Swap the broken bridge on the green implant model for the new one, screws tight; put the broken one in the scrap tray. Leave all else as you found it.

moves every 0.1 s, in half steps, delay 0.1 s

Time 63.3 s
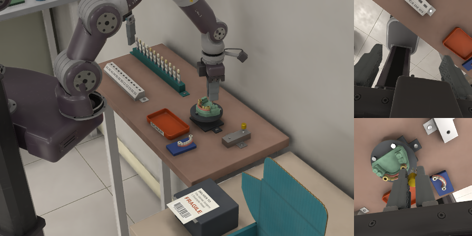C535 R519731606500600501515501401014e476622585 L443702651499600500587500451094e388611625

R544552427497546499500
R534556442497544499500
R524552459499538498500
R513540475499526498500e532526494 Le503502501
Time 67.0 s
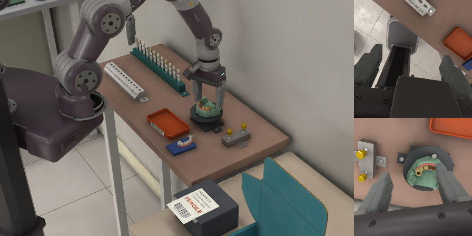C535 R514736612501600500422501563069e477624589 L443702651499600500587500451094e388611625

R477512524500536500500
R488506510500512500500
R493502504
hold
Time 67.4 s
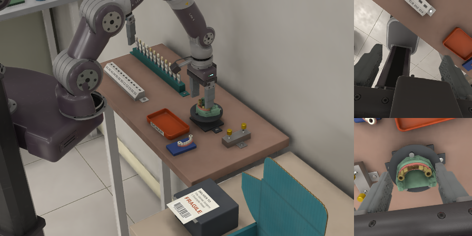C535 R510739617500600499446501584069e476626593 L443702651499600500587500451094e388611625

R497498499502500499500
hold
hold
R497508499
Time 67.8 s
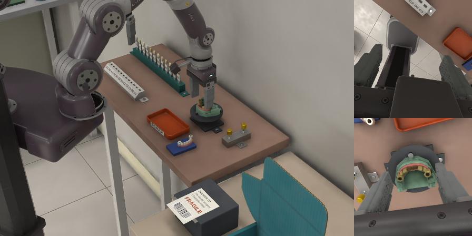C535 R510739617500600500446500584069e476626593 L443702651499600500587500451094e388611625

R497520499
R497522499
R497516499
R497506499
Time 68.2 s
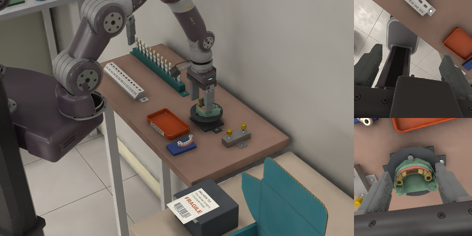C535 R510742617500600500446500584069e477628594 L443702651499600500587500451094e388611625

hold
hold
R497498499500500500485
hold
